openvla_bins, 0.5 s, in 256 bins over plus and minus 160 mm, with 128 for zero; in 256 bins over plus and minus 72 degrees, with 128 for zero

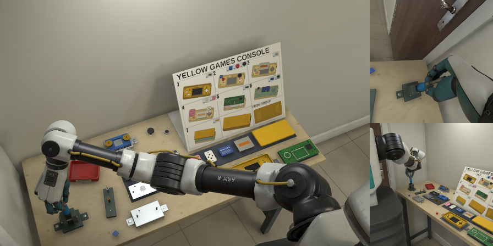R -354 234 1124, -3 60 80, -29 76 -58, 8, tips 16 35 124, 24 55 125, 6 59 125, -10 43 56, -22 42 51. Base. Camera 1993, 4 -59 -80

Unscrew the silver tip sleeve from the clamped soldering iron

126 127 128 128 133 136 34 130 115 132 130 136 130 128 135 130 128 128 128 128 128 128 128 128 128
